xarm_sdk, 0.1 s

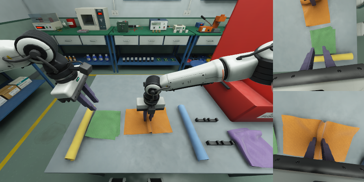R 414 -64 814, 0 0 -100, 5 -100 0, 21. L 400 192 971, 10 -14 -99, -100 -1 -10, 30. Base. Head 0 45. Camera 151 0 1304, 71 0 -71, 0 -100 0
right.set_servo_cartesian([413.9, -64.3, 814.1, 179.9, -0.1, 2.9])
right.set_gripper_position(137)
left.set_servo_cartesian([399.6, 192.3, 971.1, -174.4, -7.9, -90.2])
left.set_gripper_position(200)
base.move(0.0, 0.0, 0.0)
head.move(0.1, 45.0)

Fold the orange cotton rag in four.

right.set_servo_cartesian([413.3, -63.6, 812.1, 180.0, -0.1, 2.9])
right.set_gripper_position(130)
left.set_servo_cartesian([399.6, 192.4, 970.8, -174.4, -7.9, -90.2])
base.move(-0.1, 0.0, 0.0)
